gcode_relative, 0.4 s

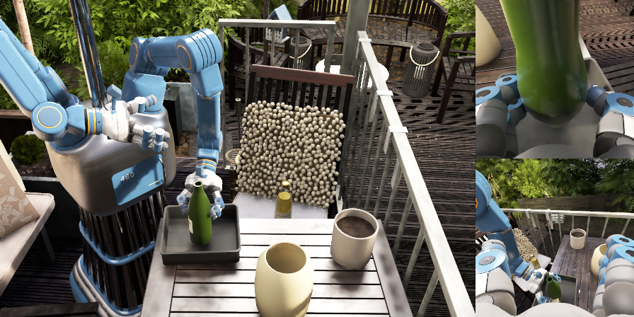R 461 -75 1195, 36 91 -18, 90 -39 -18, 115, tips 0 -72 116, 15 70 117, -15 70 117. L 448 42 839, 58 -64 -50, -74 -67 0, 58, tips 0 41 115, 15 -38 117, -16 -40 117. Camera 1256 -507 1751, -61 52 -60, 65 76 0

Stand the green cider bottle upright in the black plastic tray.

T2 G91 G1 X0.6 Y-0.5 Z-5.3 A0.0 B0.0 C0.0 S42.9
